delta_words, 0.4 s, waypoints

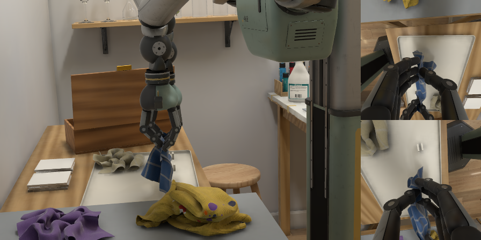R -55 382 1518, 0 100 -1, 100 0 -4, 0, tips 0 -10 145, 23 -3 144, 0 7 148, -23 -7 143. L -63 356 1361, 1 100 0, -100 1 4, 0, tips 0 5 142, 23 -10 147, 0 -11 146, -23 -10 147. Base. Camera 511, -1 22 98, 100 5 0

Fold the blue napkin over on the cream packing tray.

R right 5 up 1 away 5 ccw 5t500514493i500499500m500485494r500499500 L right 18 away 2 ccw 5 open 1t500494497i500500500m500510496r500500500 B500500500
